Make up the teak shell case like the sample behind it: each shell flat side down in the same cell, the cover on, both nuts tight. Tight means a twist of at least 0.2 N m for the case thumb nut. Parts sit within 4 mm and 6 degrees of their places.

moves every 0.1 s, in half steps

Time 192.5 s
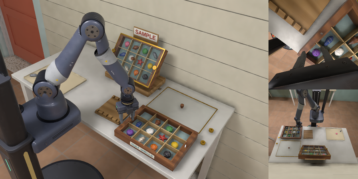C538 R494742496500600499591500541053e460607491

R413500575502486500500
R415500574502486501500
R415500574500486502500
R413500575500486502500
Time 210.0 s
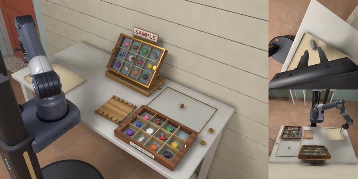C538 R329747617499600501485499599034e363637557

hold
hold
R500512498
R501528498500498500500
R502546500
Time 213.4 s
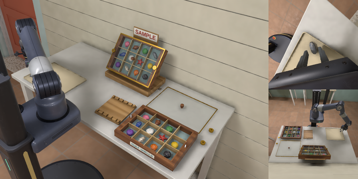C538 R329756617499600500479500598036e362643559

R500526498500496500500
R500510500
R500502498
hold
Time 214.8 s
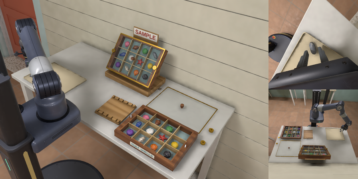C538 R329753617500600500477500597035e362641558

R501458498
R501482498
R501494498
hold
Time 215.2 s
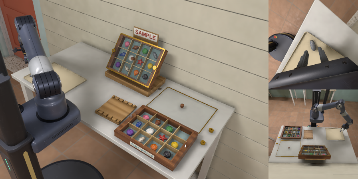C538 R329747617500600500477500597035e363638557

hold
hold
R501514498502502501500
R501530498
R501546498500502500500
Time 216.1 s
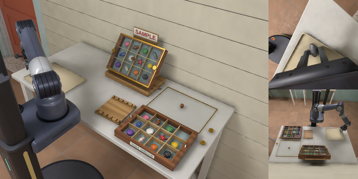C538 R329759616499600501480499598035e361645560

hold
hold
R502498500500500500483
hold
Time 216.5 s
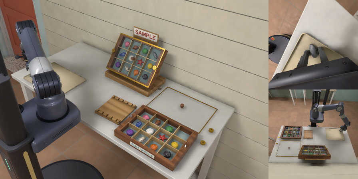C538 R329760616499600501479499598031e361646560

hold
hold
R500498498
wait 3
R501478498500500500513
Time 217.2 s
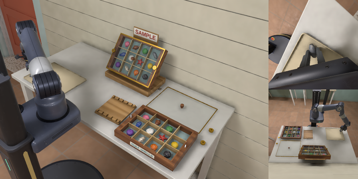C538 R329760616499600501479499598022e361646560

R501456498
R501442498
R502442500
R502458500
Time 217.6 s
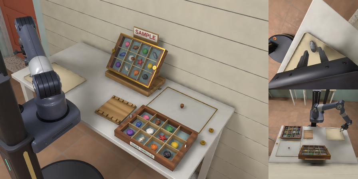C538 R329749616499600501479499598035e362639557

R501480498
R500494498
hold
hold
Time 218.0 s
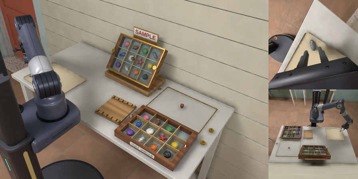C538 R329747616499600501479499598035e363637557

hold
R501512498500502500503
R501528498
R501544496500502500500
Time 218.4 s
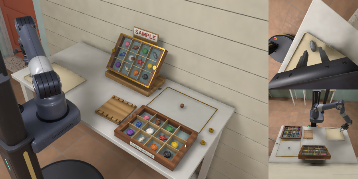C538 R329751616499600500480500598038e362639557

R499552496500504502500
R499544496
R501526498
R502510500
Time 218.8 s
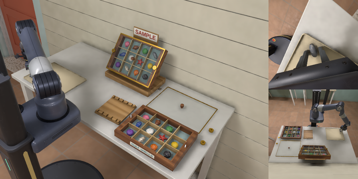C538 R329759616499600500482499598038e361645559

hold
hold
R501498498500500500480
hold
hold
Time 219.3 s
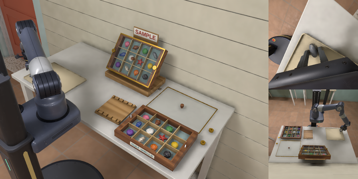C538 R329760616499600500482499598030e361645560

hold
hold
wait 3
R500478498
R501454498
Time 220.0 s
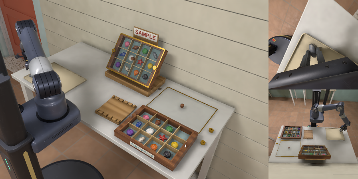C538 R329758616499600500482499598022e361644559

R511428493
R523418486500502500500
R551436471500506500500
R576466457500506498500
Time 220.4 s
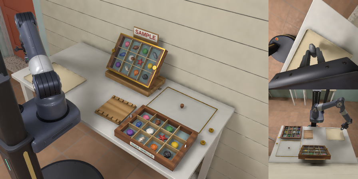C538 R334743613499600501484499599022e366631554

R593486450500508498500
R598494447500508500500
R600498445500508500500
R600500445500508500500
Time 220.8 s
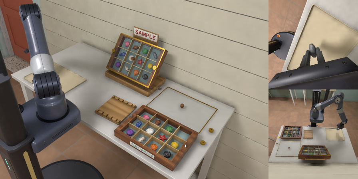C538 R354742601499600501490499599022e376619550

R600500445500508498500
R600498445498508499500
R600498445500508500500
R600500445500508500500
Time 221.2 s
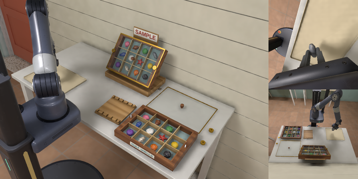C538 R376742590498600501496499600022e388611545

R600500445500508498500
R600498445500508498500
R602498444500508498500
R602500444500508500500
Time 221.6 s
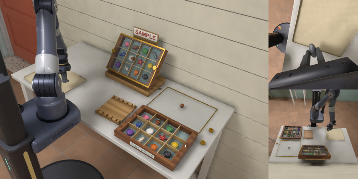C538 R397742578499600501502499600022e400606541

R600500445500508500500
R600498445500508498500
R602498444500508498500
R602500444500510498500
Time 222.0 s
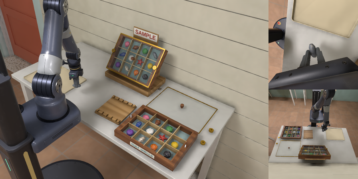C538 R418742566498600501508499600022e413604537

R602500444500510498500
R602498444500508498500
R601498442498508499500
R603500442498508499500
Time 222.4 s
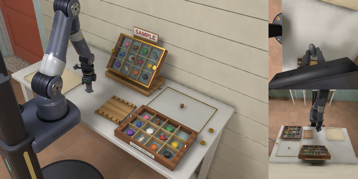C538 R440742554498600501515499599022e428603530

R604500444500508498500
R602500444500508498500
R600500445500508498500
R602500446500508498500
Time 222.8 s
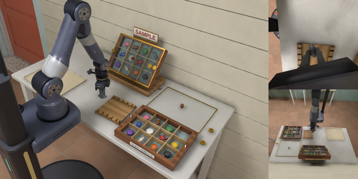C538 R461742542499600501521499598022e441604522

R604498444498508499500
R602498444498508499500
R600500447500508498500
R602500446500508498500
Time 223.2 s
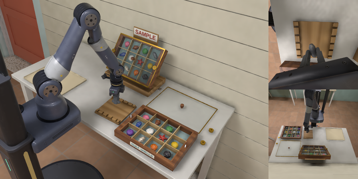C538 R482742530499600501527499596022e452606513

R602500444498508500500
R600498445498508500500
R602498444500508498500
R598498445500508498500
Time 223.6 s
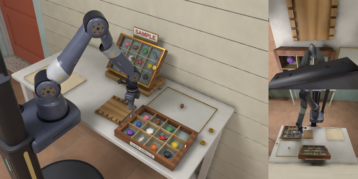C538 R504742518499600501532500595022e462611504

R598500445500508498500
R600500445500508498500
R598498445500508500500
R600498445500508500500
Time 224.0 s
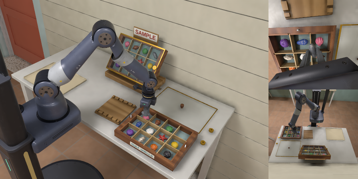C538 R526742506499600501538499592022e472619497

R598500445500508498500
R598500445498508499500
R598498445498508499500
R598498445500508498500
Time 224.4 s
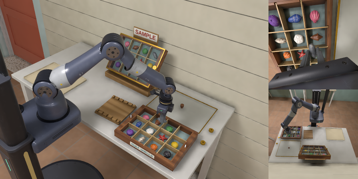C538 R547742494499600500544500590022e481631490

R596498446500508500500
R594500448500508500500
R580508456500508498500
R560516467
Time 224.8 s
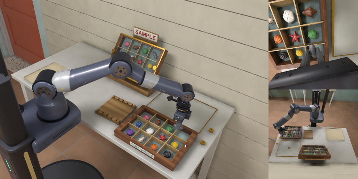C538 R567743483498600501549500587022e490651485

R535518481
R513516495500502498500
R502508500
R498502500
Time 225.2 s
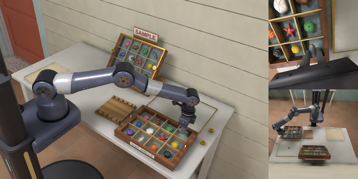C538 R572747481499600500550500587022e492660483

hold
hold
hold
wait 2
R496498499
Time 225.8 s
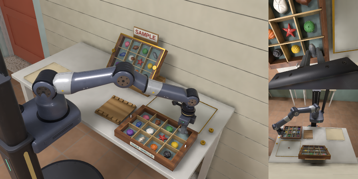C538 R572747481499600500550500586022e492660483

hold
R496496499
R496498501
hold
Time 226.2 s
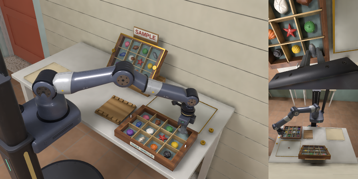C538 R571747481499600500550500586022e492659483

R498500500
R498510500
R496522501
R496536501
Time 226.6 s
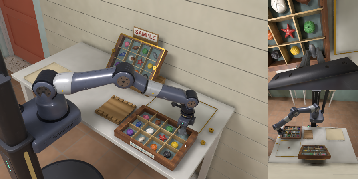C538 R571750481499600500550500586022e493660483

R498544500
R499538502
R499522502500500498510
R498508500500500498506
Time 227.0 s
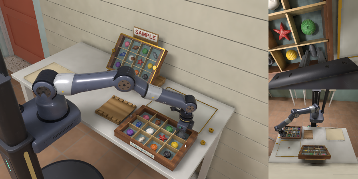C538 R571757481499600500550500587030e493665484

hold
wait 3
R498498499
R495496497500500500490
R495496497
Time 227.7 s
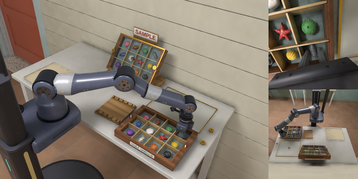C538 R571757481499600500550500587024e493665483

hold
R498500499
R498498499
R498496499
R500494500
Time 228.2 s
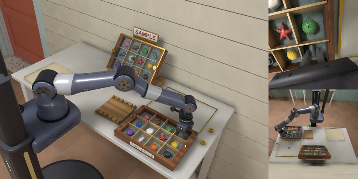C538 R571757480499600500550500586022e493665483

R506494501
R510498500
R508502500
R502504500500500500510
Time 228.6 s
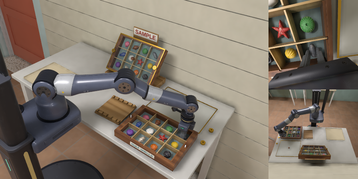C538 R573757480499600500550500586022e494668483

R500502500500500500506
hold
hold
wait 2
R498478499
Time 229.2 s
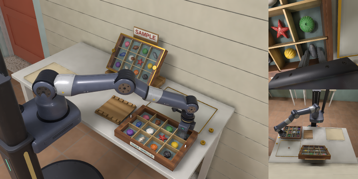C538 R573758480499600500550500587028e494670483

R496454501
R495428503
R492418510500504500516
R483434531500514500500
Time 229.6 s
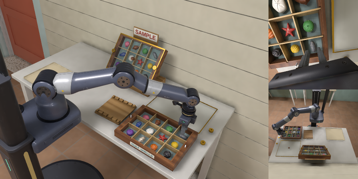C538 R572744481499600500551500586029e492659484

R469462557500524500500
R459484578500530500500
R454496588500536500500
R453502592500538500500
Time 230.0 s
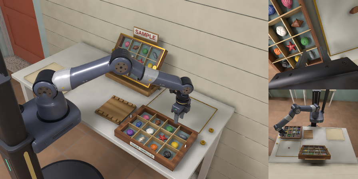C538 R565740497500600500569500573044e488646492

R453500592502538500500
R451500594502540501500
R451500594500540502500
R451502594500538500500
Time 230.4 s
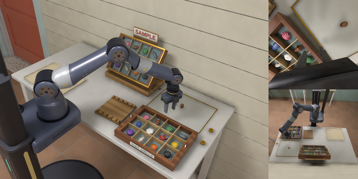C538 R555740517499600500587500550044e483639502

R452502590500538500500
R457500583500536500500
R462500571500530502500
R471498550502522501500
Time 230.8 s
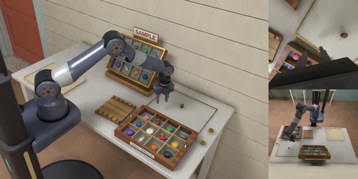C538 R546741535499600500597501526044e479635512

R483498531502514500500
R493498512
hold
R498500499
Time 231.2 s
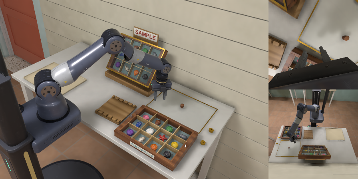C538 R544741539500600500598500520044e478635514

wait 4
R500498498
hold
hold
hold
B500497500
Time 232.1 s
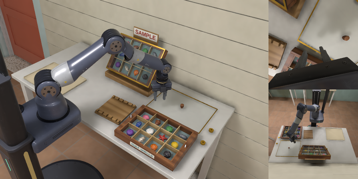C538 R544741539499600501598500520044e478635514

B500490500
B499480500
B499469500
B498458500
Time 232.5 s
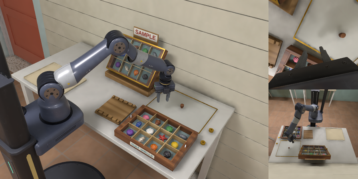C538 R550741534500600500598500520044e484635509

B498450500
B498443500
B498438501
B498435501
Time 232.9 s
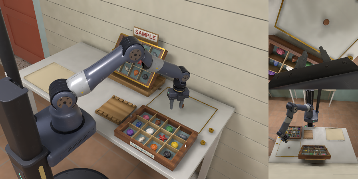C538 R568741519500600500598500520044e503635494

B497434500
B497434500
B498435500
B498439500
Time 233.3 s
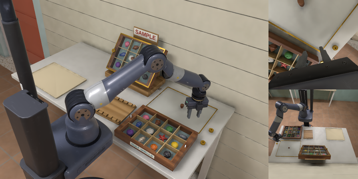C538 R591741501499600501598500520044e525635476

B498446500
B498453501
B499461501
B499471500
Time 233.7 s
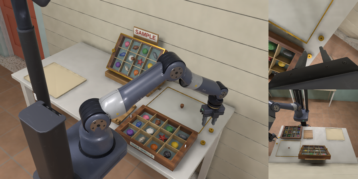C538 R607741488499600501598501520044e541635463

B499482500
hold
hold
hold
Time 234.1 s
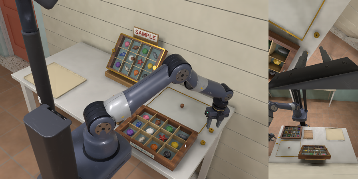C538 R610741485499600501598500520044e545635460

hold
hold
R491498515500506500500
R483496531500514500500
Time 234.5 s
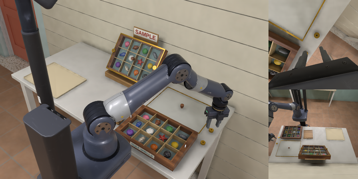C538 R610741486499600501598501518044e544635461

R470496555500524500500
R462496573500532500500
R457496585500536500500
R457494587500538500500
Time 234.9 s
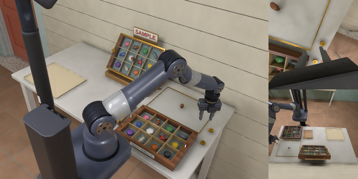C538 R603741501500600500600500497044e541634469

R457494585500538500500
R457496585502538500500
R456496587502538500500
R457496585502538501500
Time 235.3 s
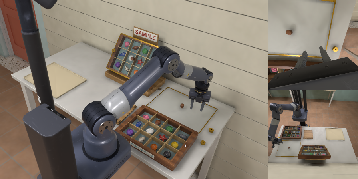C538 R594740520500600500595500468044e535636479

R457496585500538502500
R458496582500536500500
R463500569500530500500
R474504552502524500500
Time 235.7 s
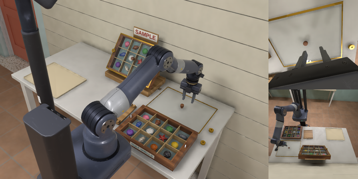C538 R585740537500600500583500445044e531640488

R485512531502514500500
R493514512500506500500
R498510500
hold
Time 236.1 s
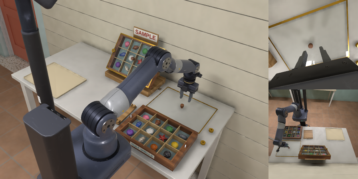C538 R583742542500600500579500439044e530642490

hold
hold
R497498486502508500489
R495498472502518500500
R494498458500528500500
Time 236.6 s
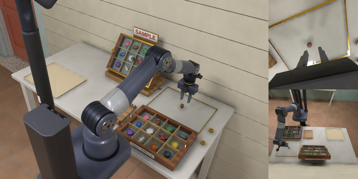C538 R583743539500600500575500434033e530640489

R491498449500536502500
R490498443500540502500
R492498444500538500500
R492498444500538500500
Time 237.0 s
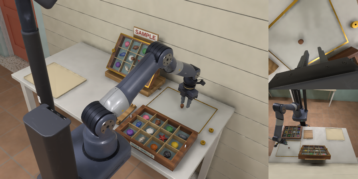C538 R581742528500600501554501416033e530633483

R490498445500538500500
R490498443500540500500
R492498442500540500500
R490500445500538500500
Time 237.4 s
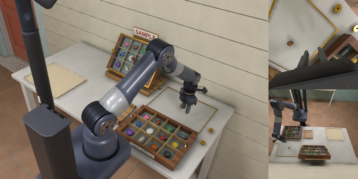C538 R579742516500600501527501404033e529627477

R490500445498538500500
R490498443500538500500
R490498443500538502500
R490498443500538502500
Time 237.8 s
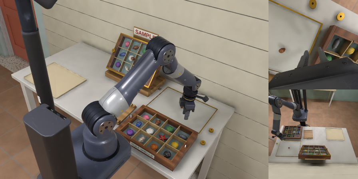C538 R577742504500600501499501400033e529622472

R492500444500538500500
R492498444500538500500
R490498445500538500500
R490498443500540500500
